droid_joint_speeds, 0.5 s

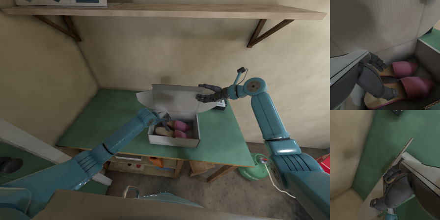R joints 42 24 -18 86 70 -78 118, 577 -123 1118, 26 97 -4, 25 -11 -96, 66, tips 18 5 124, 19 84 125, 4 87 125. L joints 29 14 -41 91 21 -61 55, 499 25 916, -6 -47 -88, -99 -5 10, 64, tips 15 -8 124, 21 -86 126, 4 -87 125. Torso joints 421. Base. Head 6 48. Camera 112 8 1476, 67 7 -74, 10 -99 0

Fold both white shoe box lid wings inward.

[-0.42, -0.03, 0.10, 0.15, -0.04, 0.58, -0.61, 0.33, 0.000, 0.002, 0.000, 0.001, 0.004, -0.002, 0.000, 0.000, 0.000, -0.14, 0.41, 0.39, 0.46, 0.52, 0.00, -0.05, 0.34, 0.000, 0.000, 0.000, 0.000, 0.000, 0.000, 0.000, 0.002, 0.000, 0.000, 0.000, 0.000, 0.000, 0.00, 0.00]
